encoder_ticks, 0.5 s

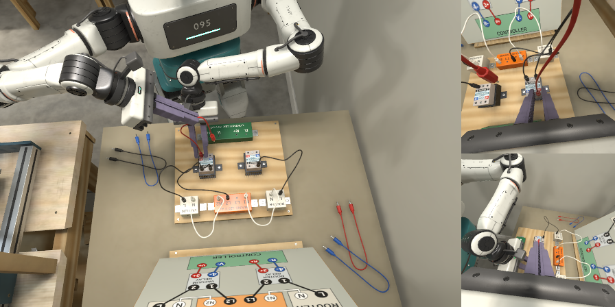R joints 107 66 -76 119 -57 68 -14, 398 -114 312, 21 68 -71, 96 -29 0, 2. L joints 98 -4 -101 111 -118 82 -78, 389 -115 84, 51 -15 -85, -29 -96 0, 19. Torso joints 305. Base. Camera 780 -145 930, -38 13 -91, 36 93 -2
3266,2795,1186,3408,1397,2820,1883,2,3167,2004,904,3308,704,2984,1163,19,305,0,0,2048

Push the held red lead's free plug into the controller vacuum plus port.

3267,2793,1187,3408,1397,2820,1886,0,3216,2031,978,3373,784,3033,1170,19,305,0,0,2048
